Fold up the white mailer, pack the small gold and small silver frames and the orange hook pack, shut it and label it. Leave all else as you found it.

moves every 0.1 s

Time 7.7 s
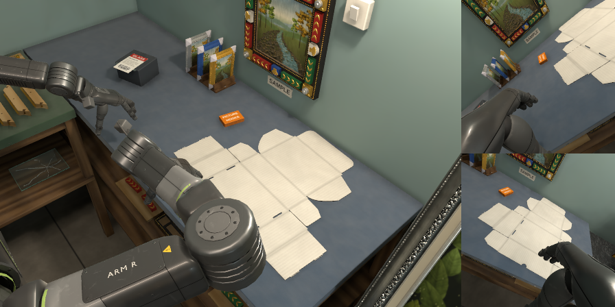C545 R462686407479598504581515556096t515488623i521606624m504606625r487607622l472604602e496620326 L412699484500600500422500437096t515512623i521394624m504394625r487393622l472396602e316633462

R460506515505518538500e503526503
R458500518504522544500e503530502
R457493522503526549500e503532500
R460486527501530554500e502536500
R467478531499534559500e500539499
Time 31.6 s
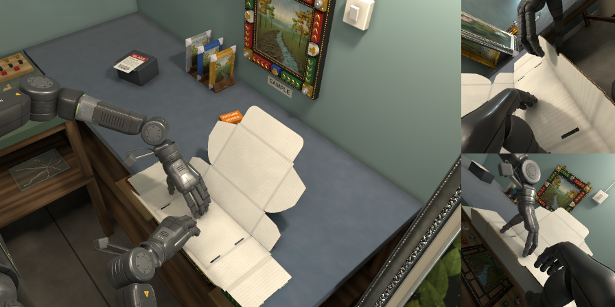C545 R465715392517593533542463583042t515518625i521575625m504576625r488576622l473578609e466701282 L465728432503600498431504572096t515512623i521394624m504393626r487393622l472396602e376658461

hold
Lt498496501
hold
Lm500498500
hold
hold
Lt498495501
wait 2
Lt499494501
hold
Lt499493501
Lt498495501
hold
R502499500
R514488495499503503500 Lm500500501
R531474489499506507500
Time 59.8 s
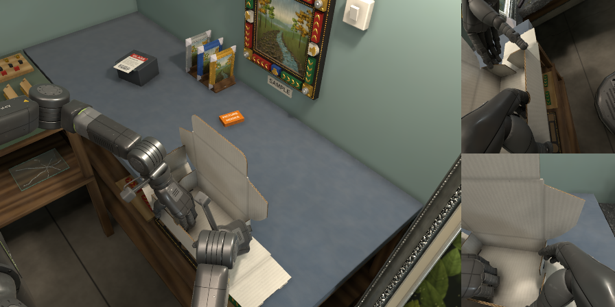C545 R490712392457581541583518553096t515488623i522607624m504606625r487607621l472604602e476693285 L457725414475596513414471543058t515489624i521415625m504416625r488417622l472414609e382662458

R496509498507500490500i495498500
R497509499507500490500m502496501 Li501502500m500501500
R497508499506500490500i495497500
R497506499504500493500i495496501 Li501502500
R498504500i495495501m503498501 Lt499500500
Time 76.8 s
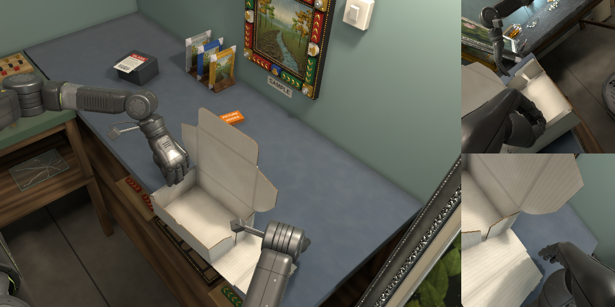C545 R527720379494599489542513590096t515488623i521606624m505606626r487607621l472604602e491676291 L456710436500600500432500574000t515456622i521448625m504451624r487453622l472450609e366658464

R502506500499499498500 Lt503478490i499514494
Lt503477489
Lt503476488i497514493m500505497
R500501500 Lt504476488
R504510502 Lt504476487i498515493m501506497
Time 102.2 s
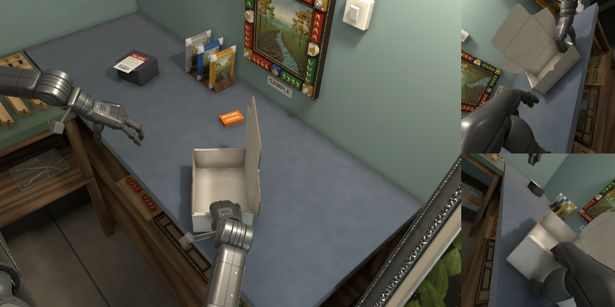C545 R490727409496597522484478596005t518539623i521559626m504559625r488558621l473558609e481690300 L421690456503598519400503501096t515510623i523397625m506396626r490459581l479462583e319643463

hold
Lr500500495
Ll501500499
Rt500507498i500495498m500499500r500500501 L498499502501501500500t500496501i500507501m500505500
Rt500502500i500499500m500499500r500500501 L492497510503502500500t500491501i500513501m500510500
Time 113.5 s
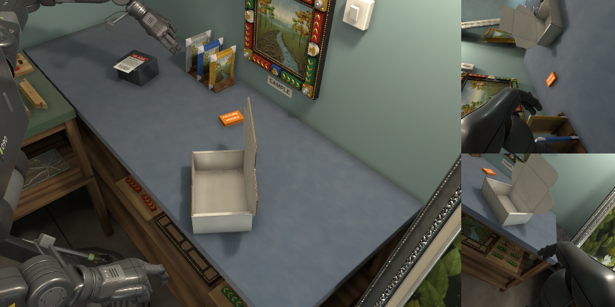C545 R449694347509599505584490553096t515488623i524606624m506606625r490540566l478539559e369612291 L446683569542584534437500578057t515489624i524417625m506417625r490460566l479461560e337633561

hold
hold
hold
hold
hold
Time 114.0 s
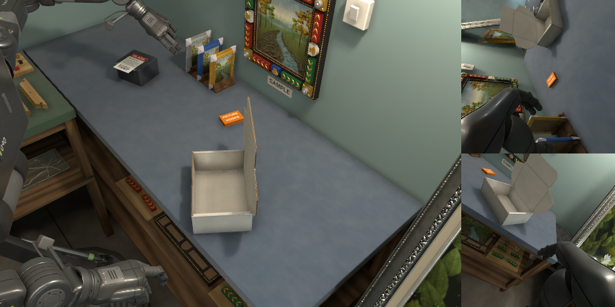C545 R449694347509599505584489553096t515488623i524606624m506606625r490540566l478539559e368612292 L446682568542584534437500578057t515489624i524417625m506417625r490460566l479461560e337633562

hold
hold
hold
hold
hold
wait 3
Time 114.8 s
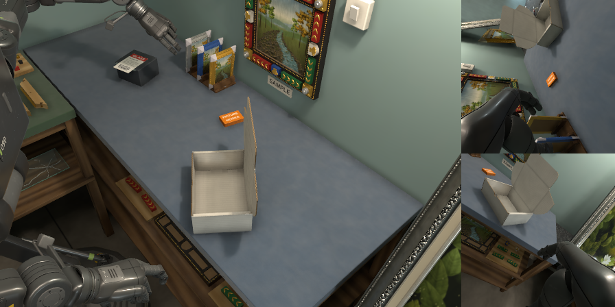C545 R449694347509599505584489553096t515488623i524606624m506606625r490540566l478539559e368612292 L446683568542584534437500578057t515489624i524417625m506417625r490460566l479461560e337633562

hold
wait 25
L519499498502500501500
L537498496503500501500
L550498494504500502500
L552498495505499502500
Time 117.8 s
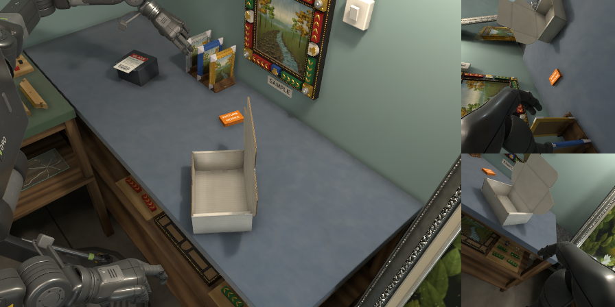C545 R449694347509599505584489553096t515488623i524606624m506606625r490540566l478539559e368612292 L459682567541583537437496578057t515489624i524417625m506417625r490460566l479461560e347638563

L551497495505499502500
L549497495505500502500
L548496494505500501500
L546497494504500501500
L532498496503500501500
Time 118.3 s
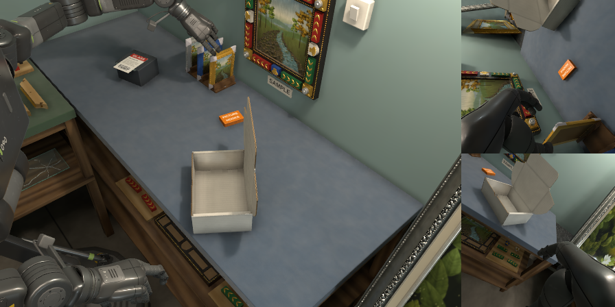C545 R449694347509599505584490553096t515488623i524606624m506606625r490540566l478539559e368612292 L481681565538582543437489577057t515489624i524417625m506417625r490460566l479461560e372644559

Le515499495
hold
hold
hold
hold
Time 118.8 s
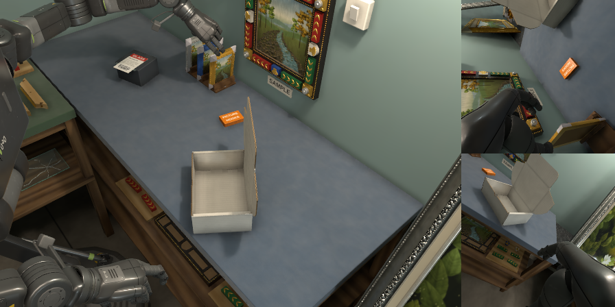C545 R449694347509599505584490553096t515488623i524606624m506606625r490540566l478539559e368612291 L483681565538581544437488577057t515489624i524417625m506417625r490460566l479461560e376643558

hold
L500499501
L499499501
hold
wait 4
L507511508t500496500i500504500m500503500
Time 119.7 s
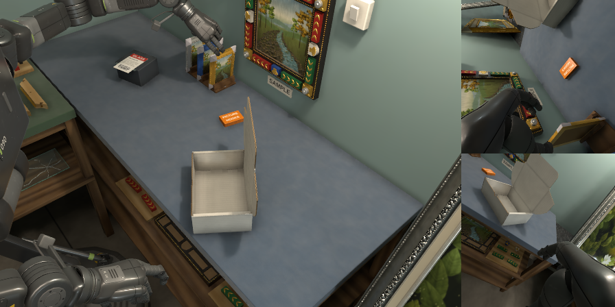C545 R449694347509599505584490553096t515488623i524606624m506606625r490540566l478539559e368612291 L483681565538581544437488577057t515489624i524417625m506417625r490460566l479461560e375643558

L514523516t500495500i500505500m500505500
L518532520t500495500i500505500
L517531519t500496500i500505500m500505500
L513528516t500496500i500505500m500505500
L509524514t500496500i500505500m500505500
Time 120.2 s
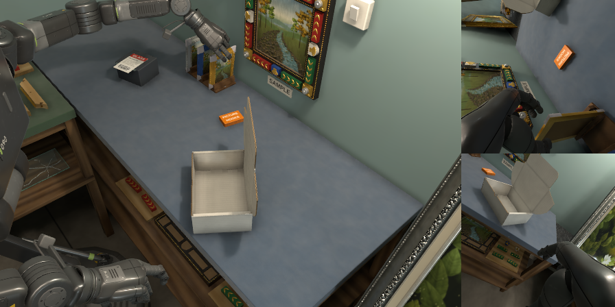C545 R449694347509599505584490553096t515488623i524606624m506606625r490540566l478539559e368612291 L490694573538582544437488577043t515483624i524425625m506425625r490460566l479461560e384649553

L506522512t500496500i500505500m500505500
L505521510t500496500i500505500m500505500
L503514507t500496500i500505500m500505500
Lt499496500i500505500m500505500
L500500500t499496500i500505500m500505500
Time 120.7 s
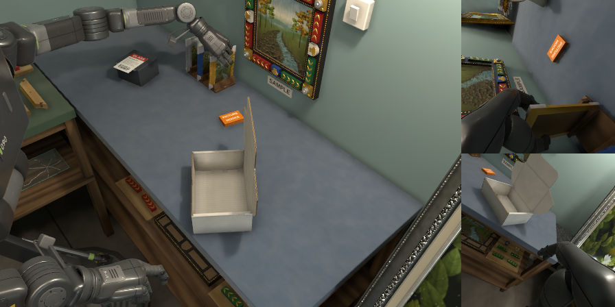C545 R449694347509599505584490553096t515488623i524606624m506606625r490540566l478539559e368612291 L492702577538581544437488577030t515477624i524433625m506432625r490460566l479461560e389652550

Lt500496500i500505500m500505500
Lt500495500i500505500m500505500
Lt500495500i500505500m500505500
Lt500495500i500505500m500505500
Lt500495500i500505500m500505500
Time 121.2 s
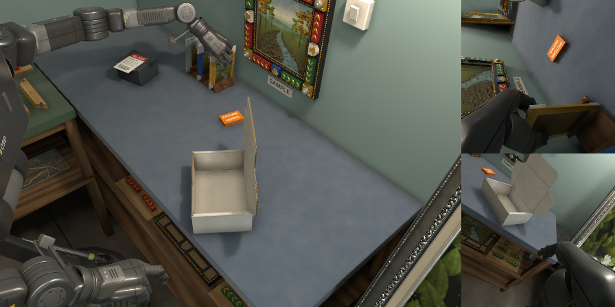C545 R449694347509599505584490553096t515488623i524606624m506606625r490540566l478539559e368612291 L492702577538581544437488577017t515471624i524440625m506439625r490460566l479461560e389652550

Lt500495500i500505500m500505500
Lt500495500i500505500m500505500
L500499500t500499500i500506500m500505500
L500497499t500498500i500503500m500503500
L499485497t501491497i499504498m500503498r500499499l500500499e495491505
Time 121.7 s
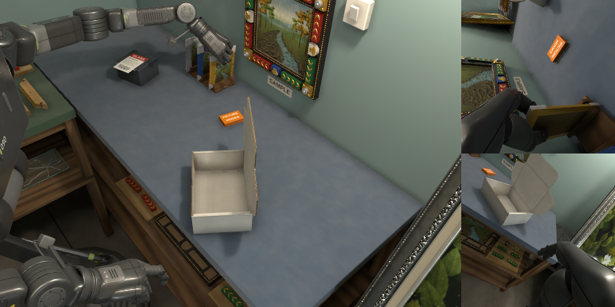C545 R449694347509599505584490553096t515488623i524606624m506606625r490540566l478539559e368612291 L492702577538581544437488577007t515468625i524446626m506446626r490460566l479461560e389652550

L496472493t502482494i498506497m500505497r500500497l500500497
L484465482t502477491i497509495m499508495l501500497
L470468471t502480492r500500497
L459473463t501480493i497511496m499510495r500500497l501499497
L454477459
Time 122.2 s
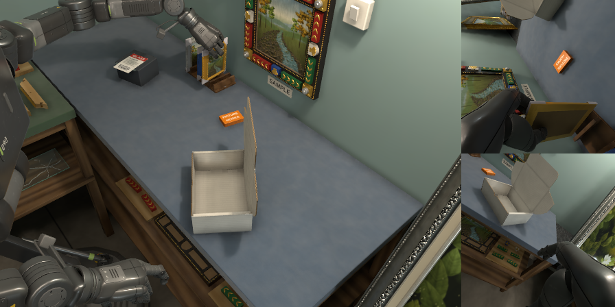C545 R449694347509599505584490553096t515488623i524606624m506606625r490540566l478539559e368612292 L483689568538581544437487577004t516464624i523445626m506446625r490460562l479461556e375646558

L453479458m500509495r500500497l500500498
L456481461i498512495r500500497l500500498
L471486473
hold
Lr500499498l500499498
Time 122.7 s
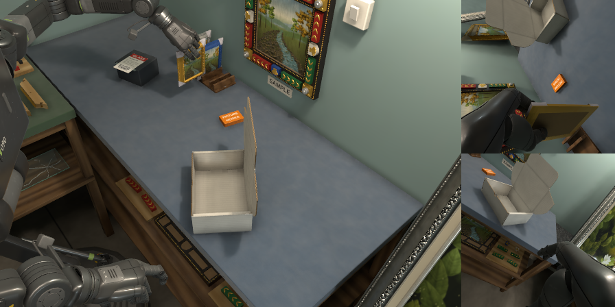C545 R449694347509599505584489553096t515488623i524606624m506606625r490540566l478539559e368612292 L466682553538581544437488577004t515465624i524446626m507446625r490460558l479460553e359641562

L501500501
hold
Lr499498499l500499499
hold
hold
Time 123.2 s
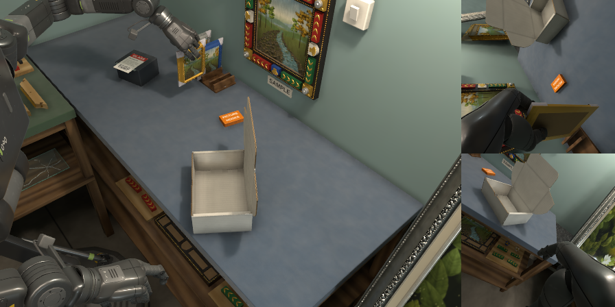C545 R449694347509599505584489553096t515488623i524606624m506606625r490540566l478539559e368612292 L466682553538581544437488577004t515465624i524446626m507446625r490458556l478459551e359641562

hold
hold
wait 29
L504493475494505498500
L509488449488511496500
L512488431484514495500e513502498
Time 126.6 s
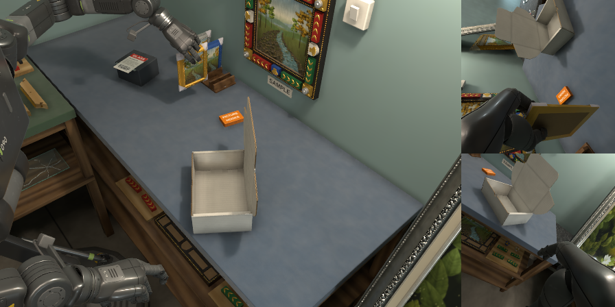C545 R449694347509599505584490553096t515488623i524606624m506606625r490540566l478539559e368612292 L468680545542583536442495581004t515465624i524446626m507446625r490458556l478459551e360641562

L512493429484515494500
L512498429484515494500
L512502429483515494500
L512503431483515495500
L512503431483515494500
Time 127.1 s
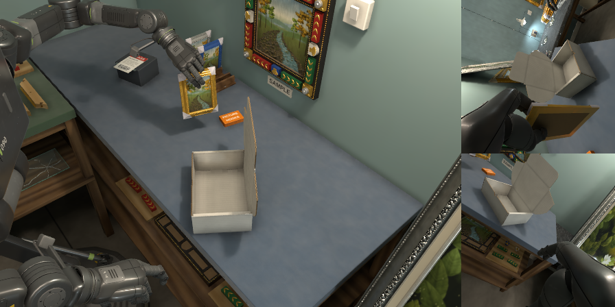C545 R449694347509599505584490553096t515488623i524606624m506606625r490540566l478539559e368612292 L474680509554584501464522591004t515465624i524446626m507446625r490458556l478459551e369646559

L512503431484515494500e530522487
L512504430483515494500e532526483
L513504431483515495500e534531478
L513504431483514495500e534537473
L513506430483511495500e534540468
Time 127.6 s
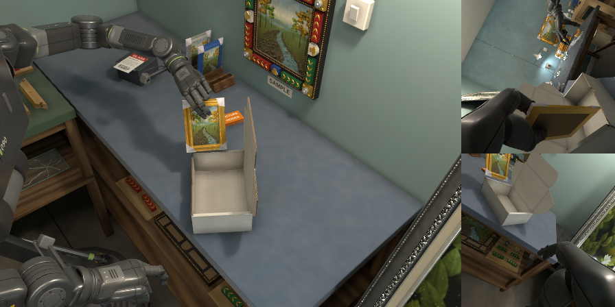C545 R449694347509599505584490553096t515488623i524606624m506606625r490540566l478539559e368612292 L480682471557573462491551585004t515465624i524447625m507446625r490458556l478459551e385660550

L513507431484508496500e531541463
L514510431484505497500i498510496r500499500e528542458
L514514433484502498500e524543453
L514528444485500498500e514548450
L513540458487500499500e504550448
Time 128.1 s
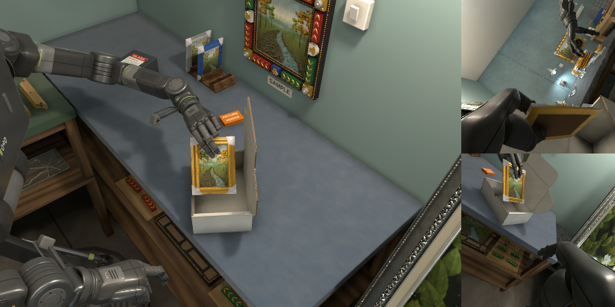C545 R449694347509599505584490553096t515488623i524606624m506606625r490540566l478539559e368612292 L486687442557560443498570572004t515465624i524447625m507446625r490457556l478459551e397680530

L511549477490500499500e497545453
L508547490493500499500
L506539499
L504530500
L502522501
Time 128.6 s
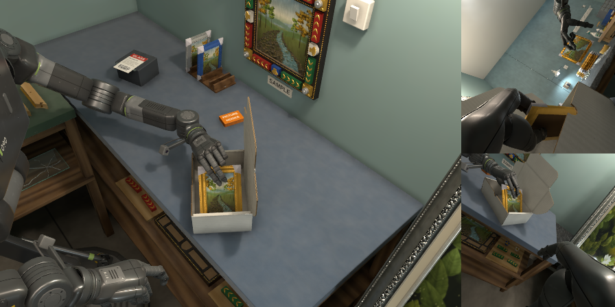C545 R449694347509599505584490553096t515488623i524606624m506606625r490540566l478539559e368612292 L491709435557553437499577564004t514465624i524447625m507446625r490457556l478459551e395695513

L501517500499500500500
L500510501
hold
hold
hold
hold
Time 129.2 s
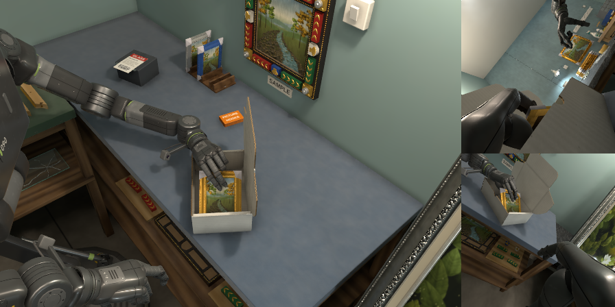C545 R449694347509599505584489553096t515488623i524606624m506606625r490540566l478539559e368612292 L491713435557553437499577564004t515465624i524447626m507446625r490457556l478459551e395697510

L499498504503498500500t502485495i498507497m499506497
L498497508505497500500t501496499i499502499m500502499
L497496510506497499500t500501500i500499500m500499500
L496497510505497499500t499501500i500499500m500498500
L497498509507499500500t499501500i500498500m500498500
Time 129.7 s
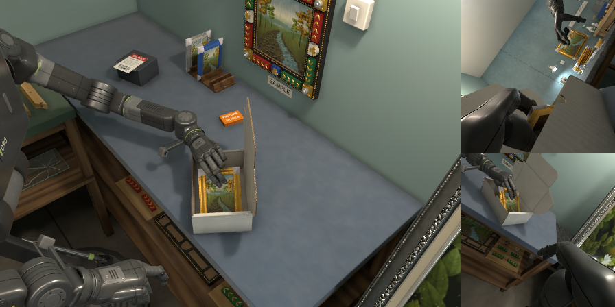C545 R449694347509599505584490553096t515488623i524606624m506606625r490540566l478539559e368612292 L490712438560556443497573569008t516468625i524445626m506445625r490457556l478459551e393696515

L499499508508500502500t499501500i500498500m500497500e506485517
L501499507509502502500t500505499i500492500m500492500r500501502l500501501e510481517
L500500507509502503500t500511499i500487500m500487500l500501503
L500502506511503504500t500517499i500483500m500484501r500502506l501502507
L500504505513503505500t500522498i500482500m500483500r500501504
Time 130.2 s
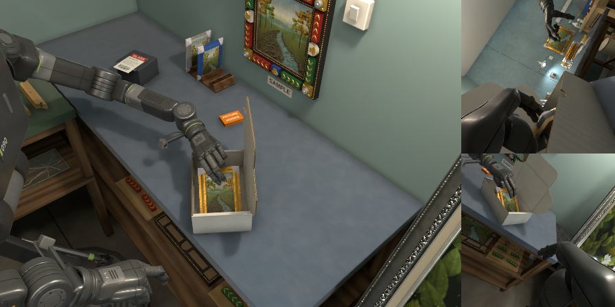C545 R449694347509599505584490553096t515488623i524606624m506606625r490540566l478539559e368612292 L490713442556567451496561579033t515479624i524432626m506432625r490459559l478460554e397688522

L501506505514503506500t500522498i500486500m500486500l500500503
L500508505514504506500t500516498m500491500r500500502l500500502
L500510504514504507500t500509499
L500512502514503507500t499502500r500500502
L501512501514502507500t499498501r500500502l501500501
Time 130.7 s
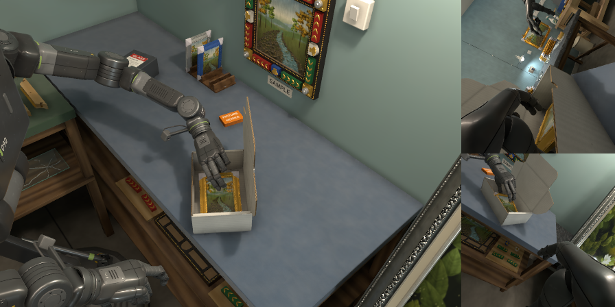C545 R449694347509599505584490553096t515488623i524606624m506606625r490540566l478539559e368612292 L490718444546582465495541591070t516503622i524418626m507417625r490459564l478461558e405677524

L501513501514502507500t499494501r500500502
L501512501512502506500t500493501e516481492
L500512501510501505500t500492501r500501501
L500511500509501504500t500492501
L499511500509501504500
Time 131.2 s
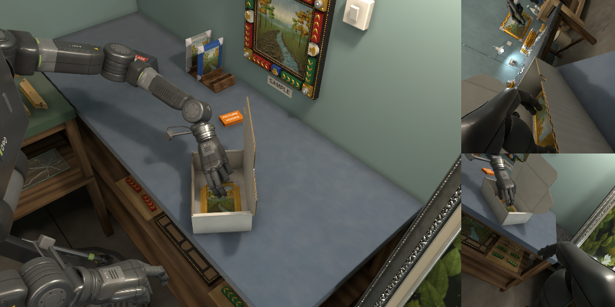C545 R449694347509599505584490553096t515488623i524606624m506606625r490540566l478539559e368612292 L490725444537591481495523597060t515493624i524418626m507417625r490460566l479461559e412669521

L500507503509501503500
L499500505508500502500
L496478506505500501500t501499500
L493454507i500501500
L490436508e498463524
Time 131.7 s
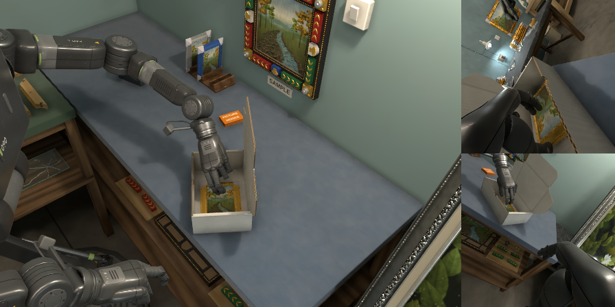C545 R449694347509599505584490553096t515488623i524606624m506606625r490540566l478539559e368612292 L489719446535593491495512599057t515489624i524417626m507417625r490460566l479461559e415661522

L488436513e495462525
L491452534502496499500
L496470558504492498500
L499482574505489498500
L500484578505489498500e467485535
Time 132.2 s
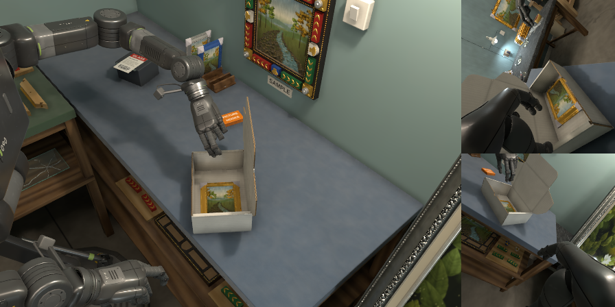C545 R449694347509599506584489553096t515488623i524606624m506606625r490540566l478539559e368612292 L486699465537593498486508599057t515489624i524417626m507417625r490460566l479461559e406648537

L499485578506489497500e468484531
L497485577506490497500e467487528
L492486577506490498500e465490526
L489487577505490498500e464490524
L485488577505490498500
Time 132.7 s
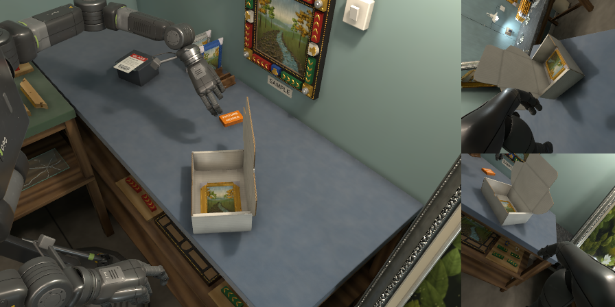C545 R449694347509599505584489553096t515488623i524606624m506606625r490540566l478539559e368612292 L484692502540591512470500595057t515489624i524417626m507417625r490460566l479461559e390642551

L483490576505491498500
L480490575505491498500
L479491574505491498500
L477491574505491498500
L477491574505491498500e466492510
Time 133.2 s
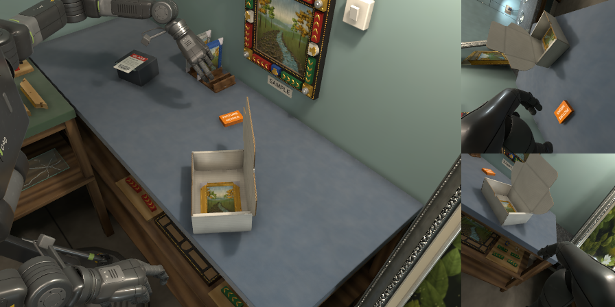C545 R449694347509599505584489553096t515488623i524606624m506606625r490540566l478539559e368612292 L475687539541588525456495590057t515489624i524417626m507417625r490460566l479461559e371640559

L477491574505491498500
L478491575505491498500
L478491574505492498500
L478491574505492498500
L478491573505491498500
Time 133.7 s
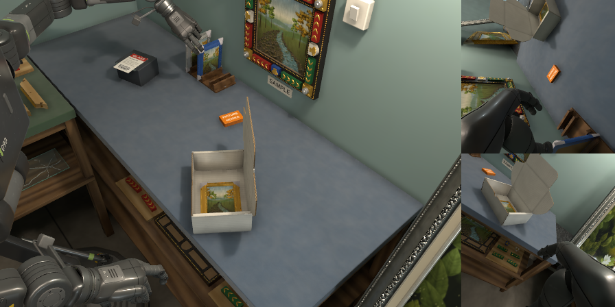C545 R449694347509599505584489553096t515488623i524606624m506606625r490540566l478539559e368612292 L464683575540584538444490582057t515489624i524417626m507417625r490460566l479461559e360638562

L479492569505491498500
L486494546
L495497520
hold
hold
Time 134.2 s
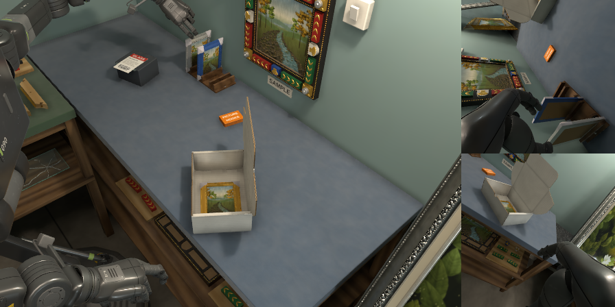C545 R449694347509599505584489553096t515488623i524606624m506606625r490540566l478539559e368612292 L459681594538581544437488577057t515489624i524417626m507417625r490460566l479461559e358638562

hold
hold
hold
hold
L501499499
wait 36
L507511507t500497500i500503500m500504500
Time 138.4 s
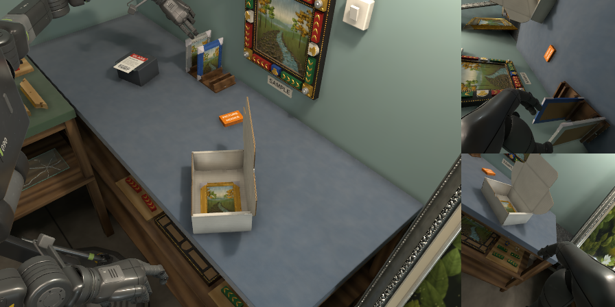C545 R449694347509599505584490553096t515488623i524606624m506606625r490540566l478539559e368612292 L459681594538581544437488577057t515489624i524417626m507417625r490460566l479461559e358638562

L514523515t500495500i500505500m500505500e523504496
L519532520m500505500
L518530519t500496500i500505500m500505500
L514529516t500496500i500506500m500505500
L510525513t500496500i500506500m500505500
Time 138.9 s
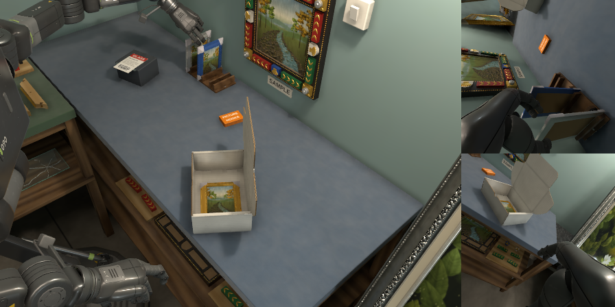C545 R449694347509599505584490553096t515488623i524606624m506606625r490540566l478539559e368612292 L466694602538582544437488577043t515483624i524424626m506425625r490460566l479461559e372642559

L507522511t500496500i500506500m500505500
L505520510t500496500i500506500m500505500
L504513507t500496500i500506500m500505500
Lt500496500i500506500m500506500
Lt500496500i500506500m500506500
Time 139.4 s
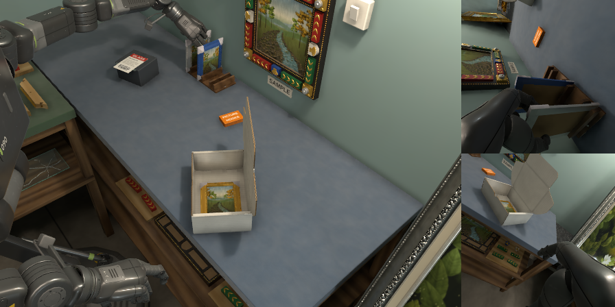C545 R449694347509599505584490553096t515488623i524606624m506606625r490540566l478539559e368612292 L468702606538581544437488577030t515478624i524433626m506432626r490460566l479461559e381647555

Lt500496500i500506500m500506500
L499499499t500496500i500506500m500506500
Lt500496500i500506500m500506500
Lt500495500i500507500m500506500
Lt500495500i500507500m500506500
